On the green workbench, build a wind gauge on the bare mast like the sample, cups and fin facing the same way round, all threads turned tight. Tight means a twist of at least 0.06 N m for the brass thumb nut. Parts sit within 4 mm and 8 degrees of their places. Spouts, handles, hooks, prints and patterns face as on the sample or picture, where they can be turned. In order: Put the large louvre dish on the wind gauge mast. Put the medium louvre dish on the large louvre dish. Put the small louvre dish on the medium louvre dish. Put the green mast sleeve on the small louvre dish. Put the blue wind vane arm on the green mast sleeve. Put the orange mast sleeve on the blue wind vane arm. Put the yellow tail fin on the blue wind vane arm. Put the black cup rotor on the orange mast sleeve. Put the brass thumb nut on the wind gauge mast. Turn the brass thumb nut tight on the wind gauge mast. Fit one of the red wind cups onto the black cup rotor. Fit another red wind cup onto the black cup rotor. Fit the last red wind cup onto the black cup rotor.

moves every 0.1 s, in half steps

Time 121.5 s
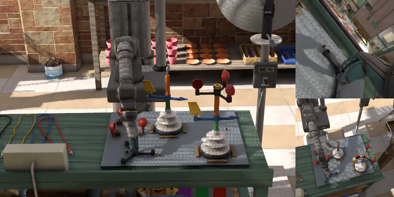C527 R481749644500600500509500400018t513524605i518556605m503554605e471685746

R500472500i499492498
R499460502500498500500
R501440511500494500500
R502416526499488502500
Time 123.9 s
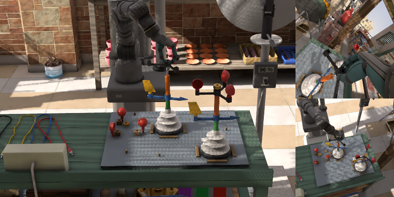C527 R515678689500600500591500459018t513524605i518556605m503554605e469656768

hold
R498500499
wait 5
R496500501500496500500
R494502500498492499500
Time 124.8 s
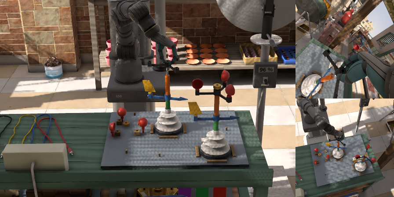C527 R515679689500600500592500460018t513524605i518556605m503554605e469656768

R494504500498492499500
R496508501
R496512499
R498514499
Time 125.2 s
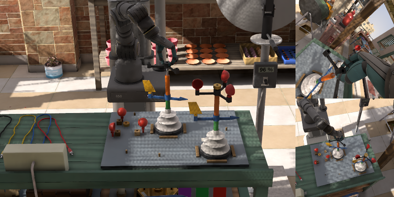C527 R514680689501600499593499463018t513524605i518556605m503554605e469656768

R498520499
R497526501
R498534499
R498536499
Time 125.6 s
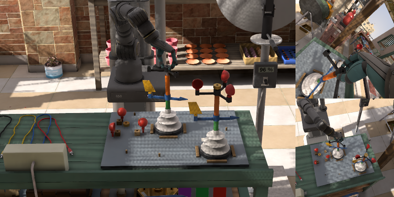C527 R514685689501600499593499463018t513524605i518556605m503554605e468656769

R498532499
R498522499
R497512501
hold
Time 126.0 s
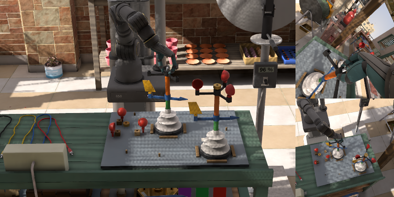C527 R514689689501600499593499463018t513524604i518556605m503554605e467655770

hold
R498500499
hold
hold
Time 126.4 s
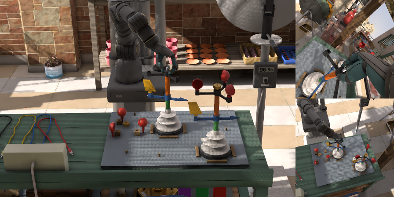C527 R514689689501600499593499463018t513524604i518556605m503554605e467655770

R498498499t500505499i500496499m500498499
Rt499500500i500499500m500499500
Rt500499500i500501500m500501500
Rt500499500i500502500m500502500
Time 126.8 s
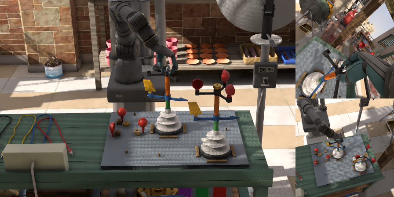C527 R514689689501600499593499463021t513522605i518557606m503555606e467655770

R498498499t500498500i500502500m500503500
Rt500497500i500503500m500503500
Rt500492500i500508500m500508500
Rt500490500i500509500m500510500
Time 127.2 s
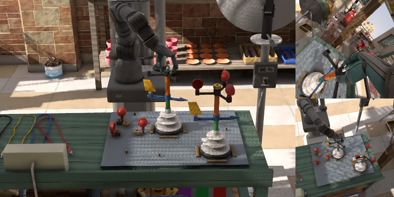C527 R514688689501600499593499463032t513517605i518563606m503561606e467655770

hold
R497480501
R497456501
R497440501
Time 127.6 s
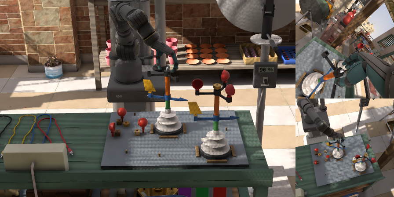C527 R514685689501600499593499463043t513511605i518567606m503567606e467655770

R497440501
R497454501
R497466501
R498480499
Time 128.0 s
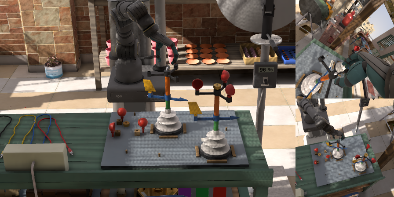C527 R514677689501600499593499463043t513511605i518567606m503567606e469657768

hold
hold
hold
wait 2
Re495488503
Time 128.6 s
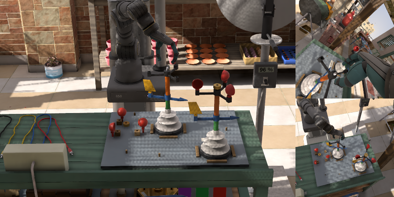C527 R514677689501600499593499463043t513511605i518567606m503567606e469657767

Re492474506
Re490458512
Re490450512
Re489444513
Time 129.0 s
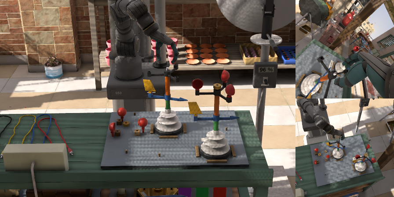C527 R514676689501600499593499463044t513511605i518567606m503567606e468652768

Re490444512
Re493448508
Re494458506
Re497468503
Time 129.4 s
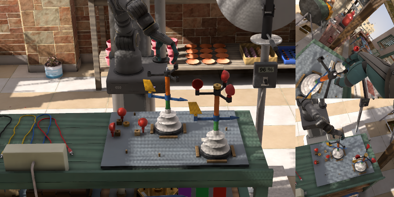C527 R514677689501600499593499463044t513511605i518567606m503567606e467644770

hold
hold
hold
hold
R483498495500498500500t500498500i500502500m501502500
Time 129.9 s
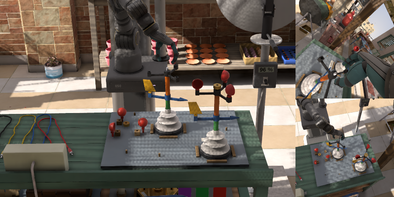C527 R514677689501600499593499463044t513511605i518567606m503567606e466641770

R466500489
R435506479500496500500
R413516470500496500500
R394530464499492497500
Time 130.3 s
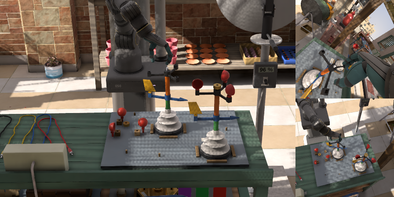C527 R506678686501600499594499465047t513510605i518569606m504569606e464643768

R388544462499490497500
R390564469499486497500
R399580476497484497500
R413598489497478497500
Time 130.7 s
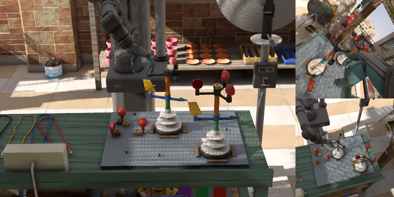C527 R489687681502600498596497471047t513509605i518569606m504569606e457649764

R426610501497472497500
R443620515497464497500
R454624527499458497500
R465624537500454500500
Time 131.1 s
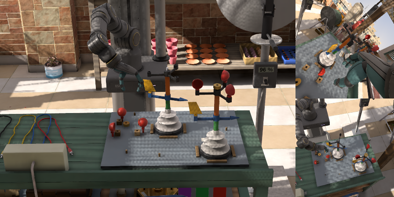C527 R478705682505600497599495489047t513509605i518569606m504569606e450654761

R471624543501450503500
R476624549503450505500
R479620552502454507500
R484610550502462507500
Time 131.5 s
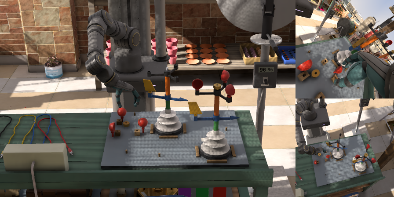C527 R474726689503600499599497516047t513509605i518569606m504569606e446660758

R488596544502470507500
R491574535503480505500
R492554525501488503500
R494530513499494502500
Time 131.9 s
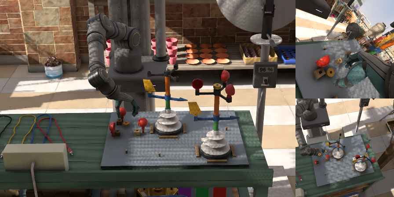C527 R472740695501600500595499530047t513509605i518569606m504569606e444663757

hold
R499504502
hold
hold
hold
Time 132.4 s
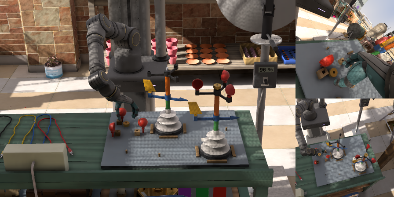C527 R472741696500600500595500531047t513509605i518569606m504569606e444664757

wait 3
R498518506t500505500i500495500m500495500
R499536510
R498546512502498501500t500505500i500495500m500495500
R498542512t500505500i500494500m500494500
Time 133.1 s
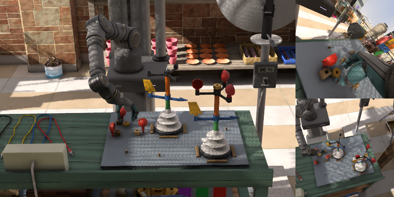C527 R472746697500600500595500531038t513514605i518565606m504564606e443665756

R498532508t500505500i500494500m500495500
R498522506500500500500i500494500m500494500
R499512504t500505500i500494500m500494500
Rt500505500i500494500m500494500
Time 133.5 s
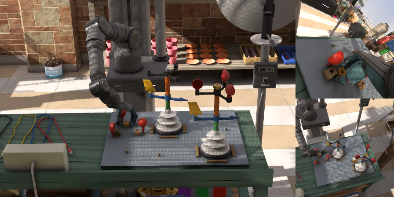C527 R471750699500600501595500532026t513518605i518557606m504558606e443666756

Rt500505500i500494500m500494500
Rt500502499i500498499m500499499
Rt500506499i500496499m500499499
Rt501511497i499494498m500498498
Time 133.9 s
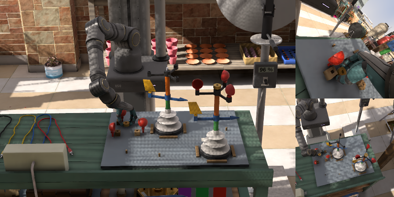C527 R471750699500600501595500532023t513520605i518555606m504555605e442666756

R500494500t501513497i499493498m500497499
R500486500
R500474500i500491497m500496499
R499462497
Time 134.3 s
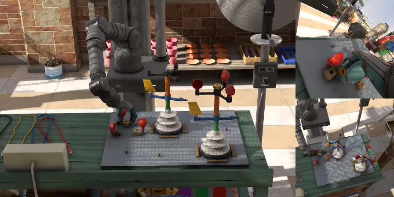C527 R471749699500600500595500532021t513521604i518555606m504555605e443665756

R499442491500504500500
R500416479499508502500
R502394467499514502500
R507378458499518502500
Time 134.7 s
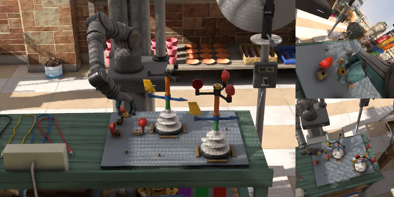C527 R471737696499600500596501528021t513521605i518554605m504554605e444661758

R513370454499524502500
R520364452499528502500
R526364452499536504500
R532364453499542504500
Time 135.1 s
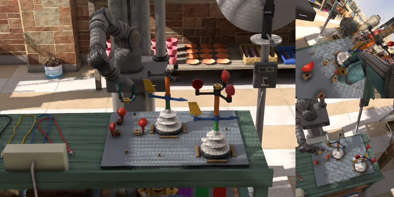C527 R474716688498600500599502513021t513521605i518554605m504554605e449657759

R539368456499550504500
R548370461499556502500
R561378467500562500500
R573384475499564497500
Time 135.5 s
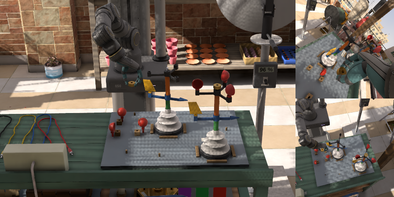C527 R481695682496600501599504484021t513521605i518554605m504554605e455652760

R588396486499564497500
R602410501499562497500
R616432518497558495500
R623456537497550495500
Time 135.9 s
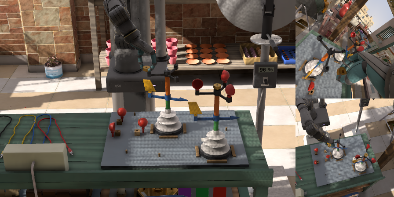C527 R497680681497600502587503451021t513521605i518554605m504554605e463644767

R612480544497540495500
R587500543499528496500
R555512532499518497500
R527514519
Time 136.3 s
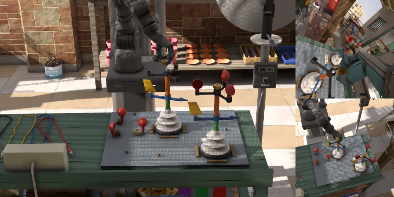C527 R513678688500600501576501435021t513521605i518554605m504554605e469638776

R512510510
R503506503
hold
hold
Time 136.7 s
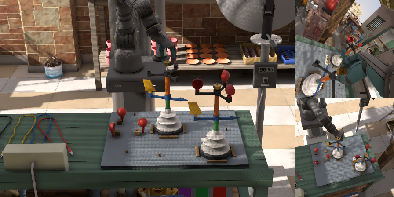C527 R515680689500600501575501434021t513521605i518554605m504554605e469637778

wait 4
R498502499
R498506499
R498510499
R498510499
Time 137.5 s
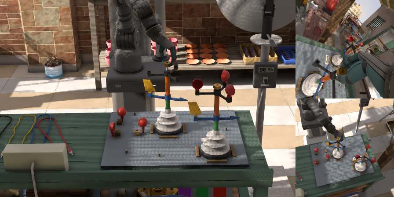C527 R515680689500600501575501434021t513521605i518554605m504554605e469637778

R498512499
R498512499
R498512499
R498512499498502499500
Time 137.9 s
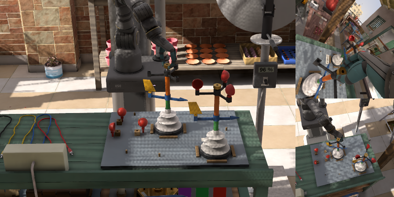C527 R515683689500600501575501434021t513521605i518554605m504554605e469637778

R498508499498504499500
R498504499500510500500
R498502499500524500500
R498502499500542500500
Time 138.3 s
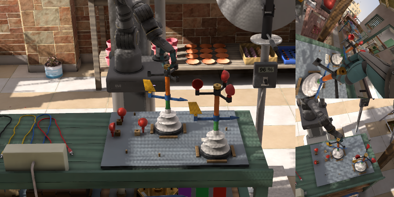C527 R515683689500600500572500430021t513521605i518554605m504554605e470636779

R498502499500560500500
R499502497500572500500
R499500497500578500500
R499500497500580500500
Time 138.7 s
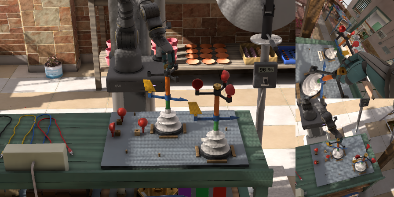C527 R515683688500600501542501409020t512521605i518554605m504554605e473634784

R497500497500582500500
R496502499500584500500
R496502499500590500500
R496502499500598500500
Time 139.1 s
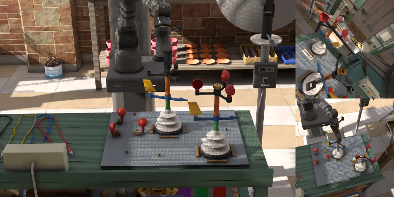C527 R515684688500600501497501400020t512521605i518554605m504554605e478634785

R497500497499606502500
R497500497499610502500
R496500499499608502500
R496502499499602502500
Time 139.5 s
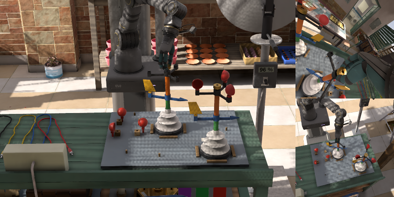C527 R515683688501600501442501418021t512521605i518554605m504554605e486639777

R496502499500592500500
R497502501500582500500
R497502501502568501500t503513497i499493498
R498502499502554501500
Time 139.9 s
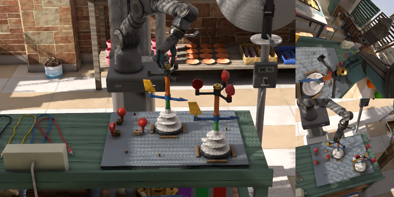C527 R514684688501600500411501455021t512521605i518554605m504554605e494649768

R498500499502534501500
hold
hold
hold
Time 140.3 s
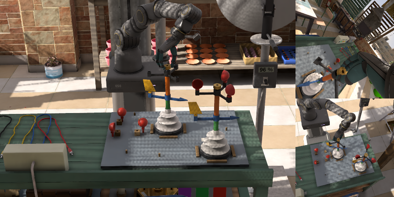C527 R514683688501600501405501468021t513521605i518554605m504554605e497654764

hold
R498502499500498500500t501509498i500494499m500498499
R498502499500496500500t500503500i500498500m500499500
R498502499500490500500t500499500i500501500m500501500
